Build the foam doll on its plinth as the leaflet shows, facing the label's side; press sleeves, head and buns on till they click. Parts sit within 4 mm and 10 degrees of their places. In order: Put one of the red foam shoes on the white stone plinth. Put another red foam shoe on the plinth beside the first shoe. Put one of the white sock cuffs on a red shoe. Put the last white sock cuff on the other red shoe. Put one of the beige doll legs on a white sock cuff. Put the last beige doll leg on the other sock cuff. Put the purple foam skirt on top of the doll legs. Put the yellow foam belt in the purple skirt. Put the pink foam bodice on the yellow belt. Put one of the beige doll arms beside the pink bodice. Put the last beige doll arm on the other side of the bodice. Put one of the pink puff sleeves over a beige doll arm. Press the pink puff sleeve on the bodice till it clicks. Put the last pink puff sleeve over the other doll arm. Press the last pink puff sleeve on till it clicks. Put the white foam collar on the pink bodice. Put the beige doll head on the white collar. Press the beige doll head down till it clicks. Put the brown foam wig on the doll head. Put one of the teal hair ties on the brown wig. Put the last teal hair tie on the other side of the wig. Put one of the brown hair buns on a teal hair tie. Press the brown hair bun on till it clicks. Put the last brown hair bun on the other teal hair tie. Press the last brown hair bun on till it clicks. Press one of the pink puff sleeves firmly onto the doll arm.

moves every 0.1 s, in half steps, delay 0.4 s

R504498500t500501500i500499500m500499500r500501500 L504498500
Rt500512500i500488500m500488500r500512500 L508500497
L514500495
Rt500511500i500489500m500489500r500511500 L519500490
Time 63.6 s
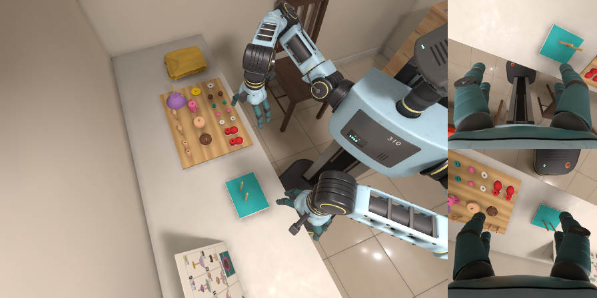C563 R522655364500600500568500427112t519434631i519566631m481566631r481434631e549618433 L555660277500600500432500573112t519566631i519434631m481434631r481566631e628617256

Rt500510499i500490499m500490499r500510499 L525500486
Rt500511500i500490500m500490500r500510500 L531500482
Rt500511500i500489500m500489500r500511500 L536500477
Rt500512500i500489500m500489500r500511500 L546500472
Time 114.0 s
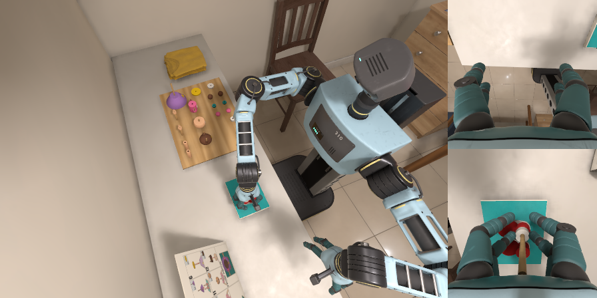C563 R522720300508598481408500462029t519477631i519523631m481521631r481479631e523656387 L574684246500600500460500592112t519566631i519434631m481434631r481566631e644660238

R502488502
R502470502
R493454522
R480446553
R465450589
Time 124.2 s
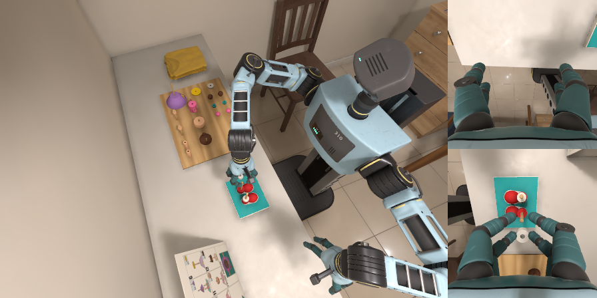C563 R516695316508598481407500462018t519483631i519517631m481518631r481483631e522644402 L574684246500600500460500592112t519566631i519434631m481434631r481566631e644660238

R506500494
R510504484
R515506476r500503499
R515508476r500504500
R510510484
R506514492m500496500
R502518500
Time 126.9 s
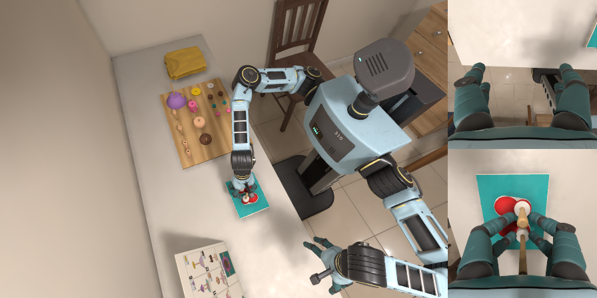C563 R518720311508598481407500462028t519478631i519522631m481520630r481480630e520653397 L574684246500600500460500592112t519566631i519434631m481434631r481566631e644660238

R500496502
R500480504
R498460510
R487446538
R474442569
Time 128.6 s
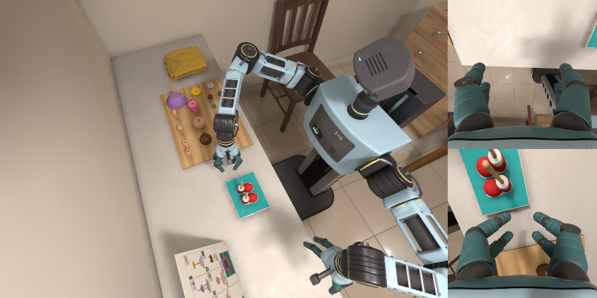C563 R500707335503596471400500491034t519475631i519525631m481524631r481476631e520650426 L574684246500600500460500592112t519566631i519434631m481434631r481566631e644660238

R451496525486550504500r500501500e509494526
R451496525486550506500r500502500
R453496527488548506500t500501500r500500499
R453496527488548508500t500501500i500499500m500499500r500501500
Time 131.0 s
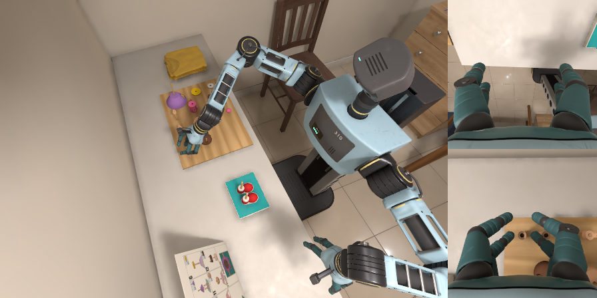C563 R454712357443579477463500593028t519478631i519522631m481522631r481478631e522651435 L574684246500600500460500592112t519566631i519434631m481434631r481566631e644660238

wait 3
R502498500
hold
hold
R502512500
R502524500
R502536502
R502538502
R504536502
R504530502
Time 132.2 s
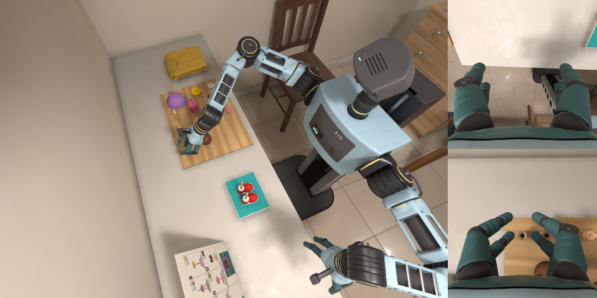C563 R454714356443579477463500593028t519478631i519522631m481522631r481478631e521652435 L574684246500600500460500592112t519566631i519434631m481434631r481566631e644660238

R504520500
hold
hold
R500500502t500504500i500496500m500496500r500505500
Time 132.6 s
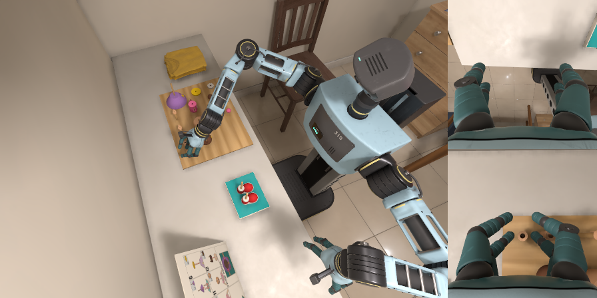C563 R454719356443579477463500593028t519478631i519522631m481522631r481478631e521654434 L574684246500600500460500592112t519566631i519434631m481434631r481566631e644660238

hold
Rt500504500i500496500m500496500
Rt500504500i500496500m500496500r500505500
Rt500504500i500496500m500496500
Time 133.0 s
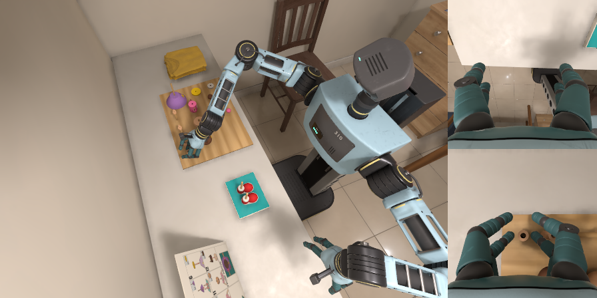C563 R455721356443579477463500593027t519478631i519522631m481522631r481478631e520655434 L574684246500600500460500592112t519566631i519434631m481434631r481566631e644660238

Rt500504500i500496500m500496500
Rt500504499i500493498m500493498r500507498
Rt500510496i500484493m500483493r500518492
Rt500515492i500475487m500474486r500527486
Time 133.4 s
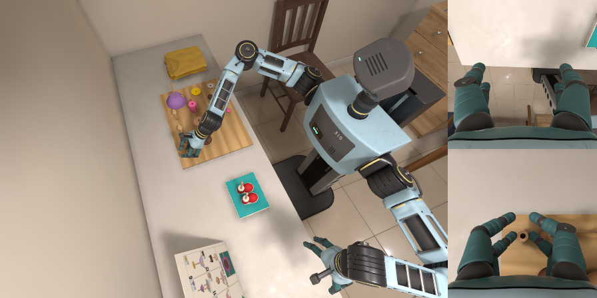C563 R454721356443579477462500593017t519484631i519517631m481517631r481484631e520655434 L574684246500600500460500592112t519566631i519434631m481434631r481566631e644660238

Rt500512494i500481490m500476488r500524487
Rt500494503i500510505m500500501r500499501
Rt500493504r500497502
hold
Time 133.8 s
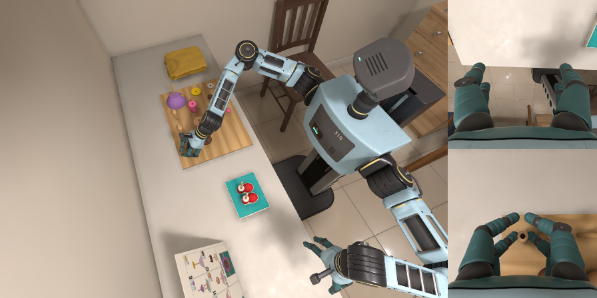C563 R454721356443579477463500593000t519492628i519504626m481514630r481487630e520655434 L574684246500600500460500592112t519566631i519434631m481434631r481566631e644660238

hold
Rm500498500
R502488502
R502470502m500497500
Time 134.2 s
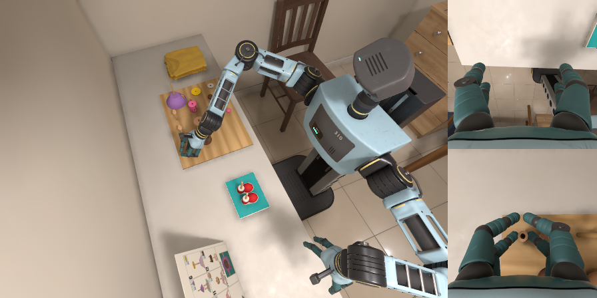C563 R454721356443579477463500593009t519487631i519512630m481516631r481485632e520655434 L574684246500600500460500592112t519566631i519434631m481434631r481566631e644660238

R504440500r500502499e508474504
R506406498m500497499e514460506
R522388493m500497499r500503499
R546384483m500496499r500503499
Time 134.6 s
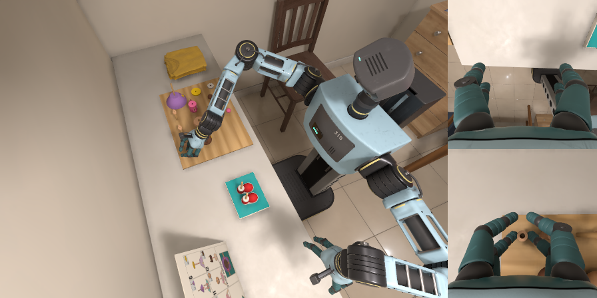C563 R454719356443579477463500593012t519486631i519514631m481516632r481484632e521654434 L574684246500600500460500592112t519566631i519434631m481434631r481566631e644660238

R577398470
R605422459m500496499r500504499
R623442452
R632456448m500496498r500505498
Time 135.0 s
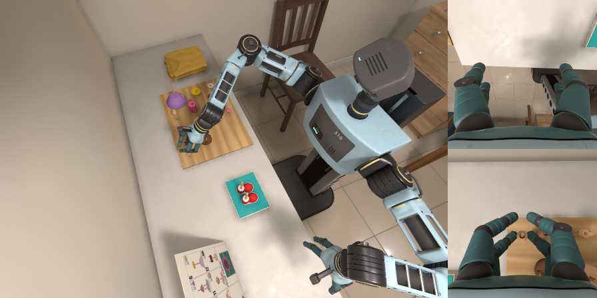C563 R457704355443578477462500593012t519486631i519514631m481515632r481484632e523648436 L574684246500600500460500592112t519566631i519434631m481434631r481566631e644660238

R636460446e511456468
R638462446e513452460
R638464444m500495498r500505498e513450450
R636468440e514452438
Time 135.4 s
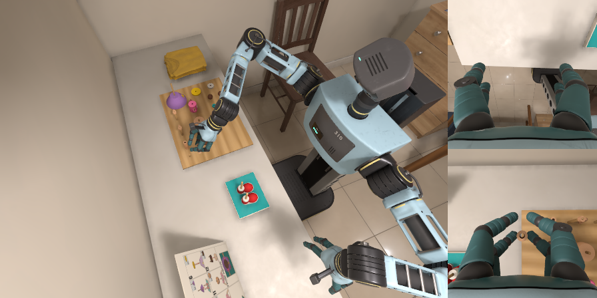C563 R477692347442578477463500593012t519486631i519514631m481515632r481484632e525642435 L574684246500600500460500592112t519566631i519434631m481434631r481566631e644660238

R628474432e514454424
R618480421500498498500r500505498e515458408
R603486409m500494498e515466394
R589494398e517476382
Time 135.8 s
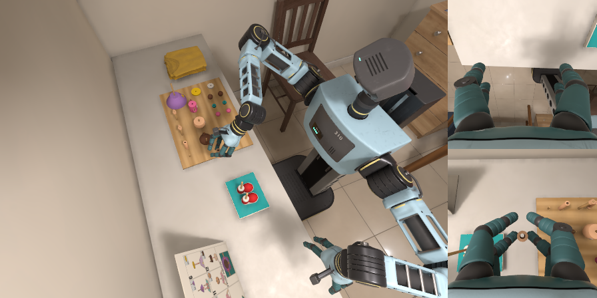C563 R496687339442578477463500593012t519486631i519514631m481515631r481485631e527634428 L574684246500600500460500592112t519566631i519434631m481434631r481566631e644660238

R575502392r500506499e521486379
R563506390
R551506399
R538506419m500493497
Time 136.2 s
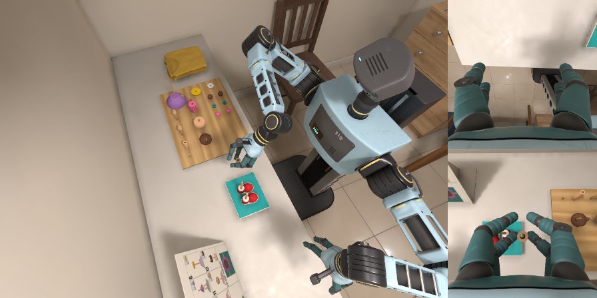C563 R514684323442579477462499593012t519486631i519514631m481515631r481485631e530628412 L574684246500600500460500592112t519566631i519434631m481434631r481566631e644660238

R526504447r500506498
R515502470
hold
hold
